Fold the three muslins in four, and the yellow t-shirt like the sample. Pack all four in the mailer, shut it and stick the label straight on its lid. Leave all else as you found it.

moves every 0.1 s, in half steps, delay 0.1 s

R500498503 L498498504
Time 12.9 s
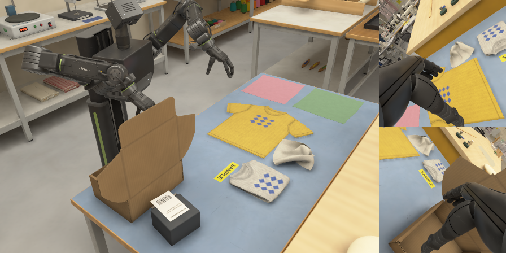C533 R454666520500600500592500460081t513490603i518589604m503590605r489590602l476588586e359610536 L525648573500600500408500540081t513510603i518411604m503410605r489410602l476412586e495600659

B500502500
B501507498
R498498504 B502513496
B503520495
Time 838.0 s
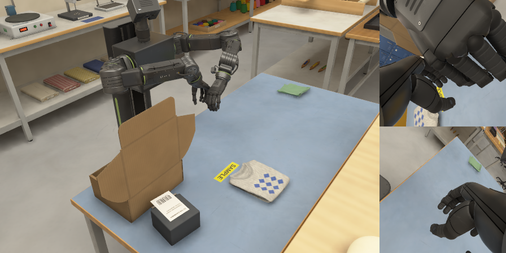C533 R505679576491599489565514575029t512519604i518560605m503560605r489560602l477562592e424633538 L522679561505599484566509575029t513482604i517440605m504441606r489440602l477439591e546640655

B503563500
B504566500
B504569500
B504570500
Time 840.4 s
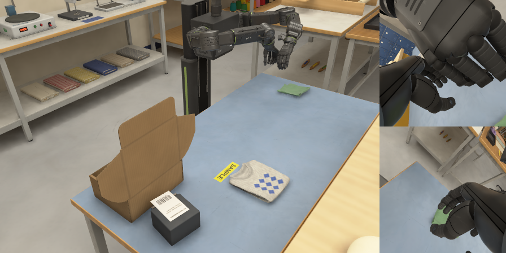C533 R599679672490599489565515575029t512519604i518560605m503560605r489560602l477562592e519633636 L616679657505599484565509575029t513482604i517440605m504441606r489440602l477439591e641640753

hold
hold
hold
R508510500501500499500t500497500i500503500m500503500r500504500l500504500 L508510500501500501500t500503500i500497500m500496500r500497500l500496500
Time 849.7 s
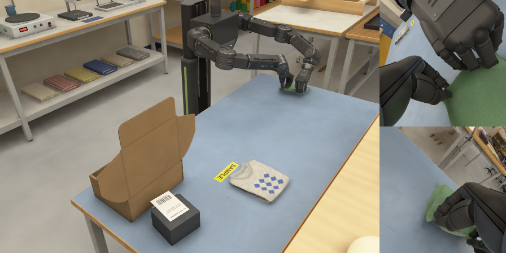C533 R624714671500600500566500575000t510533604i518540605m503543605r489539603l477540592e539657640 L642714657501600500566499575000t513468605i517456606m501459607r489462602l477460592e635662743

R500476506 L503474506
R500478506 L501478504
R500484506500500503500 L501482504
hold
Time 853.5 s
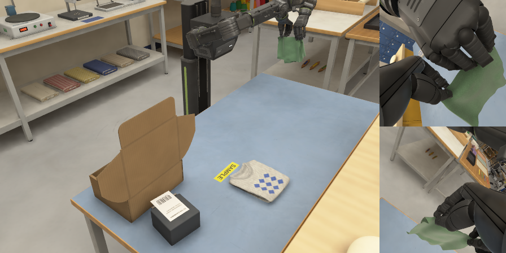C533 R623651699501600500565499576000t510533604i518540605m503543605r489540603l477540592e543623650 L640651686510599490565501576000t514468605i517456606m502460606r489462602l477460592e645629776

B500499500
B500494500
L497500500 B499487500
B499480500
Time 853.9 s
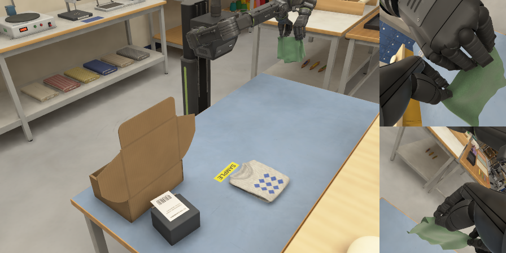C533 R622651699500600500565500576000t510533604i518540605m503543605r489540603l477540592e542623649 L640651686510599490565501576000t514468605i517456606m502460606r489462602l477460592e645629776

L492498497501500499500 B499473500
B498467500
B497461500
L497498500 B497455500
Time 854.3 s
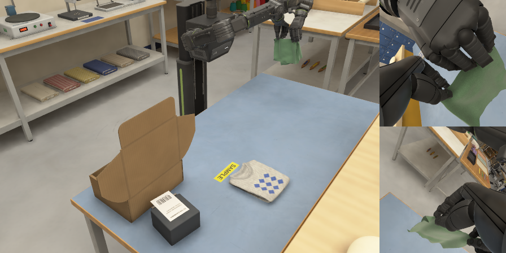C533 R614651691501600500565499576000t510533604i518540605m503543605r489540603l477540592e534623641 L632651677510599491565500576000t514468605i517456606m502460606r489462602l477460592e637628767

B498450500
B497445500
B497441500
B497437500
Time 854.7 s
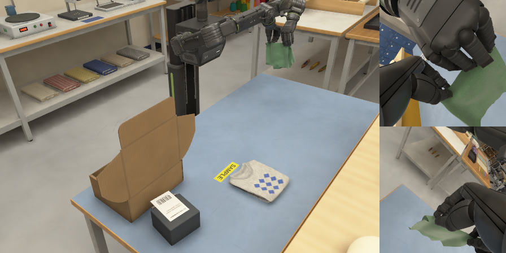C533 R599651675501600500565500576000t510533604i518540605m503543605r489540603l477540592e519623625 L617651662510599491565500576000t514468605i517456606m502460606r489462602l477460592e622628752

R496498501 B496434500
B496432500
B496430499
B496429499
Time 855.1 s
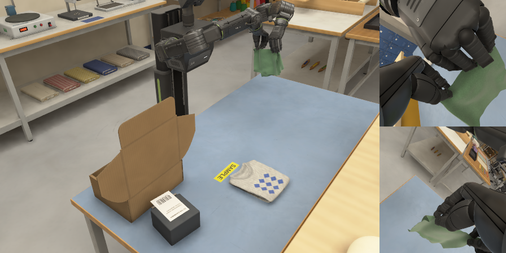C533 R579651655501600500565499576000t510533604i518540605m503543605r489540603l477540592e499623605 L596651641510599491565500576000t514468605i517456606m502460606r489462602l477460592e602629732

B496428500
B496428500
B496429500
B496431500
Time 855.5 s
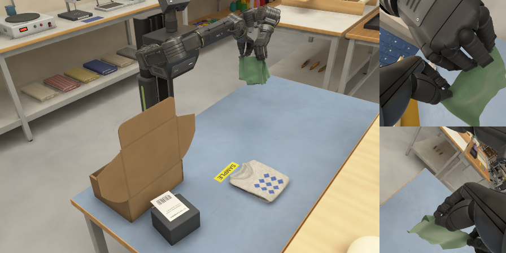C533 R557651632501600500565499576000t510533604i518540605m503543605r489540603l477540592e477623582 L574651618510599491565500576000t514468605i517456606m502460606r489462602l477460592e580629709

B497433500
B497435500
B497439500
B497443500
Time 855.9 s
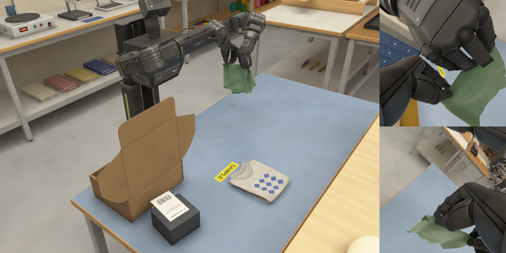C533 R536651611501600500565499576000t510533604i518540605m503543605r489540603l477540592e457623561 L553651597510599491565500576000t514468605i517456606m502460606r489462602l477460592e559629687

B497447500
B497452500
B497458500
B498464500
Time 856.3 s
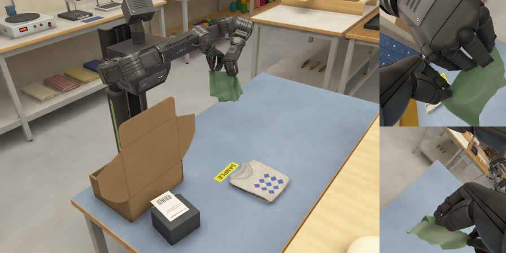C533 R519651594501600500565499576000t510533604i518540605m503543605r489540603l477540592e440623544 L537651580510599491565500576000t514468605i517456606m502460606r489462602l477460592e542629671

B499469500
B499476500
B499483500
B499490500
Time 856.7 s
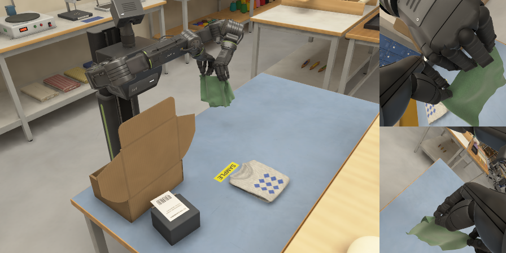C533 R510651583501600501565499576000t510533604i518540605m503543605r489540603l477540592e430623534 L527651570511599491565500576000t514468605i517456606m502460606r489462602l477460592e533629661

B500495500
B500493500
B500485500
B500474500
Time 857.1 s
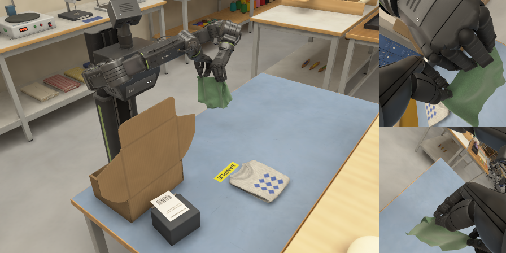C533 R508651582501600500565500576000t510533604i518540605m503543605r489540603l477540592e428623531 L525651568510599491565500576000t514468605i517456606m502460606r489462602l477460592e530628658

B500464500
B500455500
B500448500
B500442500
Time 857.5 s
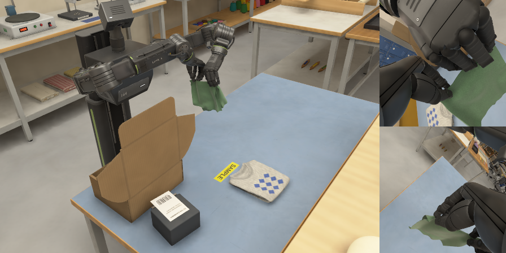C533 R497651570501600500565499576000t510533604i518540605m503543605r489540603l477540592e418623520 L515651556510599491565500576000t514468605i517456606m502460606r489462602l477460592e520628646

B500438501
B500435501
B500433500
B500433500
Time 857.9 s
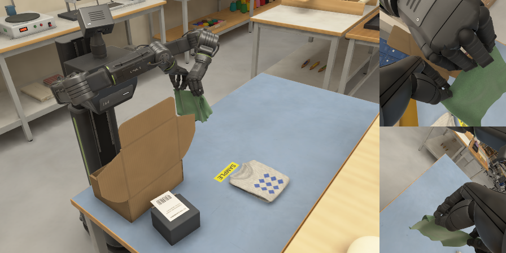C533 R482651553501600500565499576000t510533604i518540605m503543605r489540603l477540592e401623500 L500651539510599491565500576000t514468605i517456606m502460606r489462602l477460592e503628627

B500435500
B500439500
B500444500
B500451500
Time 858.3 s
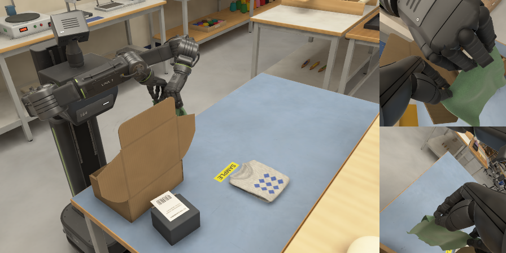C533 R461651528501600500565499576000t510533604i518540605m503543605r489540603l477540592e382623479 L478651514510599491565500576000t514468605i517456606m502460606r489462602l477460592e484629605

B500459500
B500468500
B500478500
B500488500
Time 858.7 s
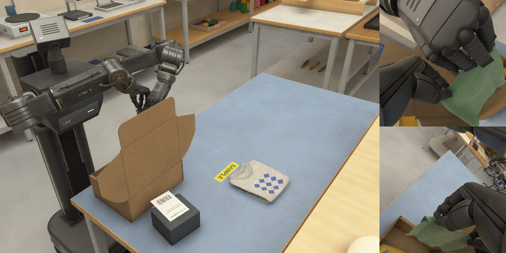C533 R448651514501600501565499576000t510533604i518540605m503543605r489540603l477540592e370623465 L466651500511599491565500576000t514468605i517456606m502460606r489462602l477460592e472629591

hold
hold
hold
hold
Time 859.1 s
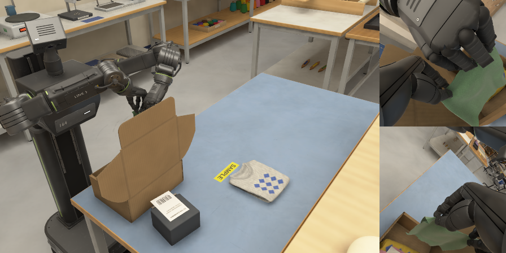C533 R447651512501600500565499576000t510533604i518540605m503543605r489540603l477540592e368623462 L464651498510599491565500576000t514468605i517456606m502460606r489462602l477460592e470629589

hold
hold
hold
hold
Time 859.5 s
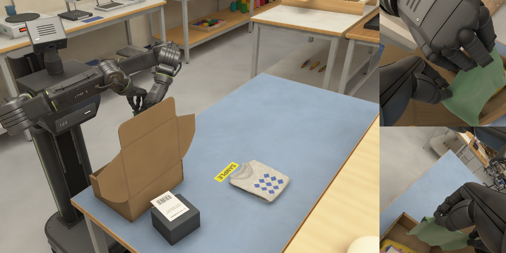C533 R447651512501600500565499576000t510533604i518540605m503543605r489540603l477540592e368623462 L464651498510599491565500576000t514468605i517456606m502460606r489462602l477460592e470629589

hold
hold
hold
hold
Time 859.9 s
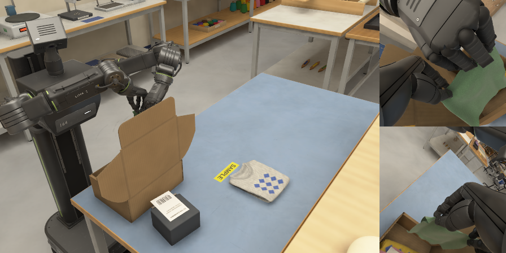C533 R447651512501600500565499576000t510533604i518540605m503543605r489540603l477540592e368623462 L465651499510599491565500576000t514468605i517456606m502460606r489462602l477460592e470629589

hold
hold
hold
hold
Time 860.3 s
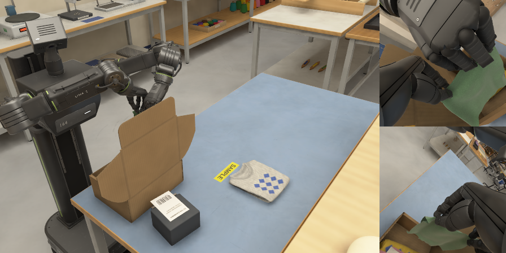C533 R447651512501600500565499576000t510533604i518540605m503543605r489540603l477540592e368623462 L465651499510599491565500576000t514468605i517456606m502460606r489462602l477460592e470629589

hold
hold
hold
hold
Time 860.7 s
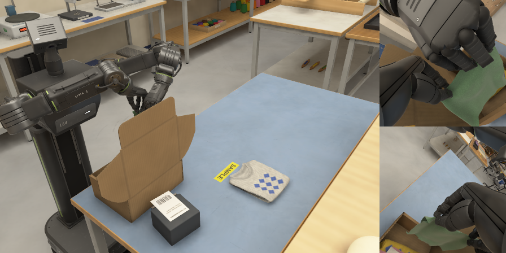C533 R447651512501600500565499576000t510533604i518540605m503543605r489540603l477540592e368623462 L465651499510599491565500576000t514468605i517456606m502460606r489462602l477460592e470629589

R501510499 L501510499
R506524497 L504522496
R510540493 L507540493
R510554490 L509552492
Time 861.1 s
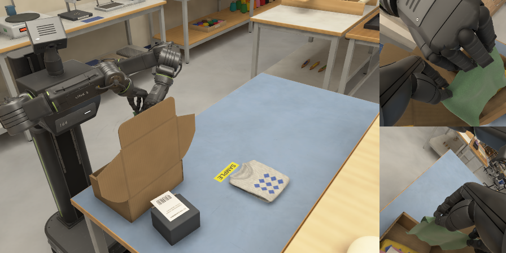C533 R447652512501600500565499576000t510533604i518540605m503543605r489540603l477540592e368624462 L465652498510599491565500576000t514468605i517456606m502460606r489462602l477460592e470629589

R506564489 L506562489503502497500
R500570486503502497500e496538481 L500568486506502495500
R492572483e488536478 L491572481509500492500
R481570477503500497500e478538474 L482570475509500492500
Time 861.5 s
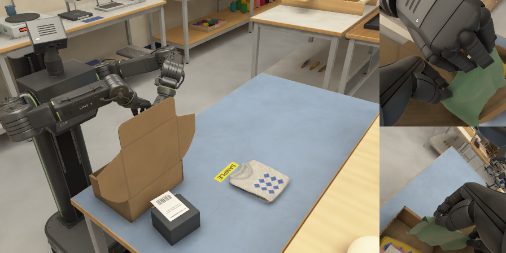C533 R450664510501600501565499576000t510533604i518541605m503543605r489539603l477540592e369630460 L467664496511599492566498575000t514468605i517456606m502460606r489462602l477460592e471634587

R471562469500500500500e473534474 L473562468e495512466
R463554461497500503500e467528473 L464552462
R460550458496500504500e467522476 L459548456
R459548456494500505500 L458546455
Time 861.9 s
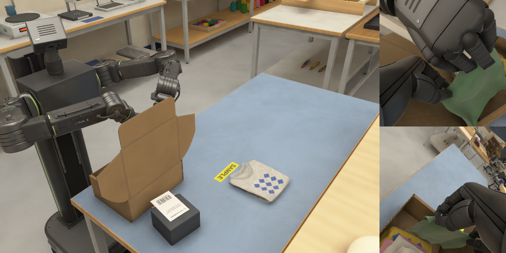C533 R446676505501600501565498576000t510533604i518540605m503543605r489539603l477540592e364635455 L463676491515599497566493575000t514468605i517456606m502460606r489462602l477460592e471636582

R459548456493500507500 L458548455
R459548456493500507500 L459546456
R459548459493500507500 L460548458
R459550459491500508500 L460548458497500500500
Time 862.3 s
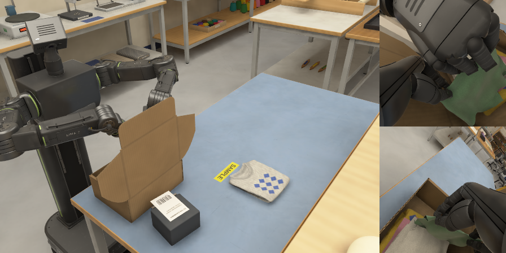C533 R438685496498600497565503576000t510533604i518541605m503543605r489539603l477540592e357639451 L455685483515599497566493575000t514468605i517456606m502460606r489462602l477460592e469640574

R460550460490500510500 L462552459496500501500
R463550461490500510500e478512491 L462550459e483524458
R466546464491500508500e478510491 L464548462496500504500e482524460
R467542465493500507500e479510492 L467542465496500504500
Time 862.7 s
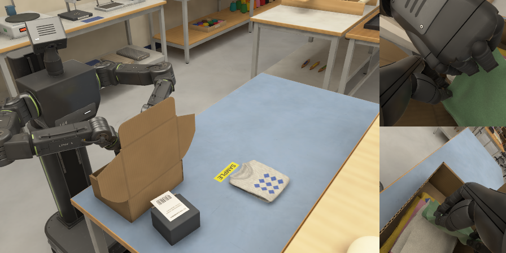C533 R432693489494600493565510575000t510533604i518541605m503543605r489539603l477540592e351642449 L449693475514599496566494575000t514468605i517456606m502460606r489462602l477460592e466644566

R471534472494500505500 L474534472494500503500
R478526479494500505500 L479526481494500503500
R488516490 L488514490
hold
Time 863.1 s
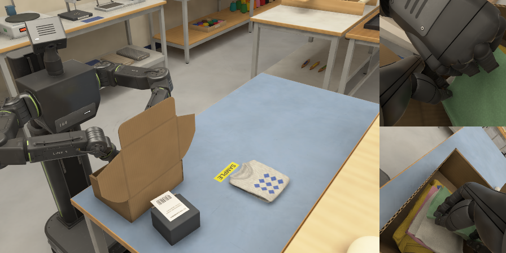C533 R427700483490599489565515575000t510533604i519541605m503543605r489539603l477540592e348644447 L444700469512599493566497575000t514468605i517456606m502460606r489462602l477460592e464648561

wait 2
R497498503
hold
R498496504 L501496504
R505490511500500497500 L507488510500500497500
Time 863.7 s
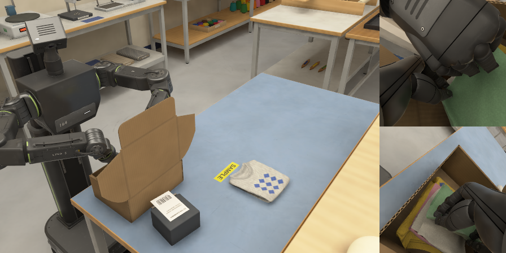C533 R426702482489599487564517575000t510533604i519541605m503543605r489539603l477540592e347644447 L443702468511599492566498575000t514468605i517456606m502460606r489462602l477460592e464648560

R511480520500500494500 L512480519499500496500
R516472529500500492500 L517468527497500494500
R519464535499500490500 L522460535497500494500
R521458540499500487500 L523450539495500491500
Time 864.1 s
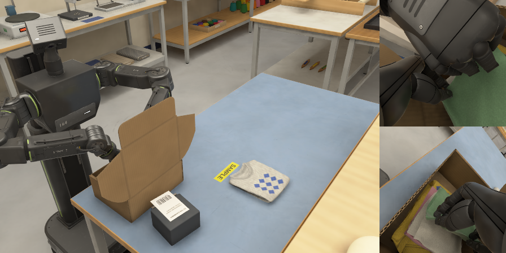C533 R427699484491599487565515575000t510533604i519541605m503543605r489539603l477540592e348643448 L444699470514599492566497575000t514468605i517456606m502460606r489462602l477460592e465646563

R523456542498498483500 L524444543493500490500
R521454543495498480500 L523440545489500488500
R517456544492498477500e508470509 L520440545488500487500e515464557
R516456543491498476500 L517438544486500485500e512462560
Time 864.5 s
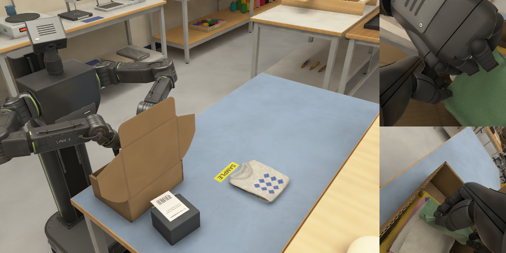C533 R432691491501599485565511575000t510533604i519541605m503543605r489539603l477540592e351640449 L449689477519597487565497576000t514468605i517456606m502460606r489462602l477460592e468641572

R514456541491498476500 L514436544486500485500e509464560
R513456540488498476500 L511436544485500484500e507466560
R511458541487498474500 L510436543484502482500
R510458540485500473500 L508436544482502481500
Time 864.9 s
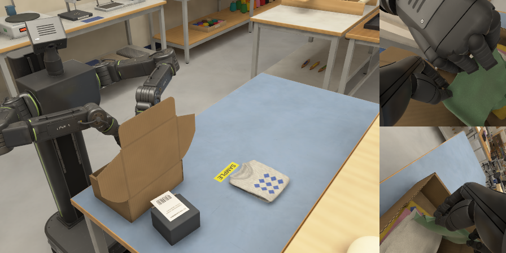C533 R435684498516597479566506575000t510533604i519541605m503543605r489539603l477540592e351634451 L452678484528593478565498576000t514468605i517456606m502460606r489462602l477460592e470634583

R509458538484500471500 L506434544481500480500
R509458536483500470500 L501434542481500480500
R507460531480498470500 L499434540479500478500
R505464526478498468500 L495438535478500477500
